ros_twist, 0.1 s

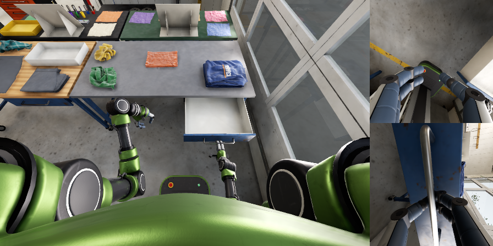R 421 -247 714, 97 0 -26, 26 0 97, 0, tips 0 -3 143, 12 1 145, -12 1 145. L 462 232 932, 0 0 -100, 49 -87 0, 30, tips 0 24 145, 12 -23 147, -12 -23 147. Base. Head 0 62. Camera 97 0 1627, 47 0 -88, 0 -100 0

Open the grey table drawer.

right_twist: {linear: {x: 0.000, y: 0.000, z: 0.000}, angular: {x: 0.00, y: 0.00, z: 0.00}}
right_gripper: {position: 0.000}
right_thumb: {thumb_x: 0.000, thumb_y: -0.021, thumb_z: 0.011}
right_index: {index_x: 0.000, index_y: 0.032, index_z: 0.018}
right_middle: {middle_x: 0.000, middle_y: 0.017, middle_z: 0.005}
left_twist: {linear: {x: 0.000, y: 0.000, z: 0.000}, angular: {x: 0.00, y: 0.00, z: 0.00}}
left_gripper: {position: 0.030}
left_thumb: {thumb_x: 0.000, thumb_y: 0.000, thumb_z: 0.000}
left_index: {index_x: 0.000, index_y: 0.000, index_z: 0.000}
left_middle: {middle_x: 0.000, middle_y: 0.000, middle_z: 0.000}
cmd_vel: {linear: {x: 0.000, y: 0.000}, angular: {z: 0.00}}
head: {pan: 0.00, tilt: 0.00}
